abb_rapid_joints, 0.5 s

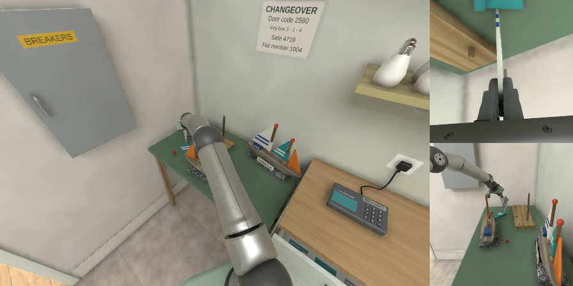R joints -3 65 -2 51 1 19 1, 895 30 975, 70 2 -72, -2 100 0, 4. Torso joints 588. Head -19 41. Camera 12 123 1607, 71 -24 -66, -32 -95 0
MoveAbsJ [-2.8,65.2,-1.6,51.5,1.3,19.0,0.7], vmax, fine, tool0;
g_MoveTo 4.4;
Set_torso [587.7];
Set_head [-18.6,41.3];

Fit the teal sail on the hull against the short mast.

MoveAbsJ [1.0,67.4,5.2,45.3,0.5,27.0,-8.2], vmax, fine, tool0;
g_MoveTo 0.1;
Set_head [-18.7,41.3];
